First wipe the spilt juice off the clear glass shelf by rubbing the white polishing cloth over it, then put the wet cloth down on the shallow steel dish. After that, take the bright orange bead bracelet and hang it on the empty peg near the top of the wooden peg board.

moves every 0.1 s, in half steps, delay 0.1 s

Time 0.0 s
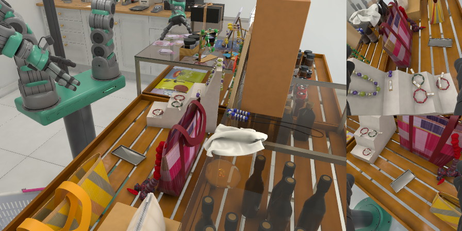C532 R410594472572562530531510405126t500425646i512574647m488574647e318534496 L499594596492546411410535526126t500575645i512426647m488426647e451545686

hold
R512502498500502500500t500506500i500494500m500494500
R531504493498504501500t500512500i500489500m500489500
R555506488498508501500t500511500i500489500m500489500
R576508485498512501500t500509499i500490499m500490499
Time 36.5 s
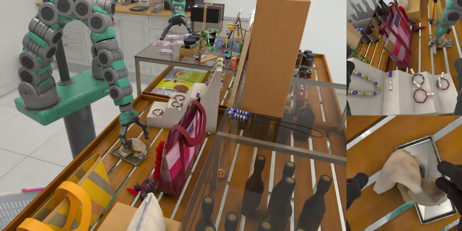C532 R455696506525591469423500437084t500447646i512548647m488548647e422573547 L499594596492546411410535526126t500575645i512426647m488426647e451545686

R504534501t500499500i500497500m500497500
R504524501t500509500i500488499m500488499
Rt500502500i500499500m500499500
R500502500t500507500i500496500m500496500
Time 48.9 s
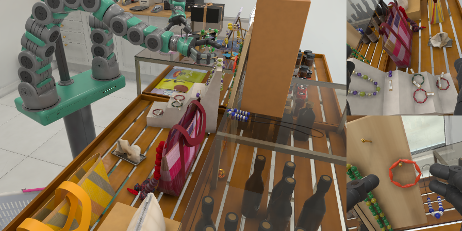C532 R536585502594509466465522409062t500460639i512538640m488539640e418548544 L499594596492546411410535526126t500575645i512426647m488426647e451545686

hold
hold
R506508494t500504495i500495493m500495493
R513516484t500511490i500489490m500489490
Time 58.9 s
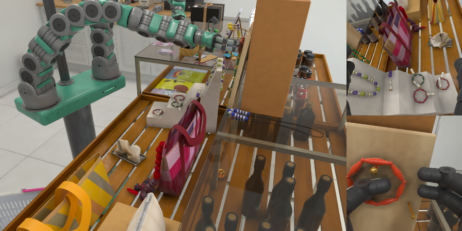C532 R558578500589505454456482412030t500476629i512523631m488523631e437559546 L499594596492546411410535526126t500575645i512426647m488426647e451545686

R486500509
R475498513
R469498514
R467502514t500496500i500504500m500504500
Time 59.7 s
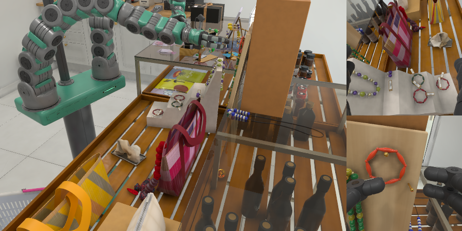C532 R543578508589505454456481412047t500467631i512532631m488532632e424554560 L499594596492546411410535526126t500575645i512426647m488426647e451545686

R441498526e456484548
R462502518
R482502509
hold
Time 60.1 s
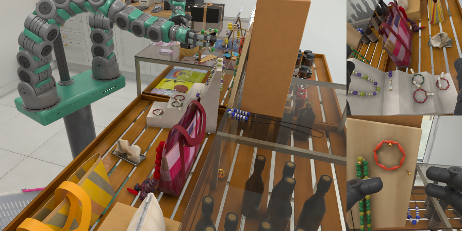C532 R534578512589505454456481412049t500466631i512532631m488532632e417552567 L499594596492546411410535526126t500575645i512426647m488426647e451545686

hold
hold
hold
hold
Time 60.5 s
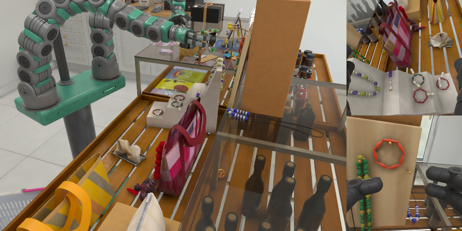C532 R534578512589505454456482412049t500466631i512532631m488532632e417552567 L499594596492546411410535526126t500575645i512426647m488426647e451545686

hold
hold
hold
hold
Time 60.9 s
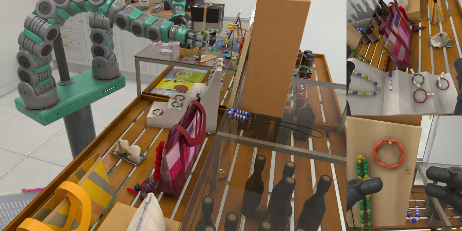C532 R534578512589505454456482412049t500466631i512532631m488532632e418552567 L499594596492546411410535526126t500575645i512426647m488426647e451545686

hold
hold
hold
hold
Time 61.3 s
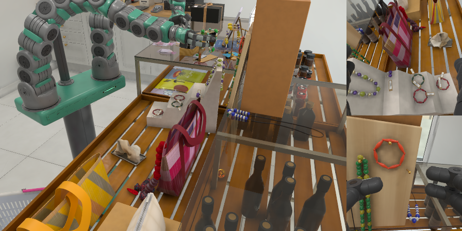C532 R534578512589505454456482412049t500466631i512532631m488532632e418552567 L499594596492546411410535526126t500575645i512426647m488426647e451545686

done
